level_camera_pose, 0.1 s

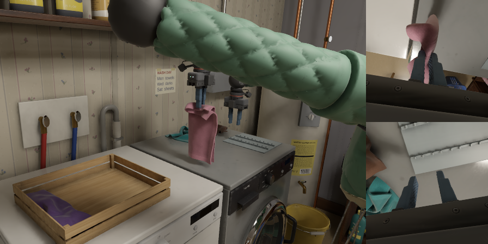R 269 341 1319, 0 100 0, 75 0 -67, 35. L 73 200 1017, 0 100 0, 67 0 75, 9. Base. Camera 449, 1 26 97, 100 -4 0
R567585580500600500575500433035 L518550504500600500567500575009 B500500500

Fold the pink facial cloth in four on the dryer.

L518550504500600500567500575008
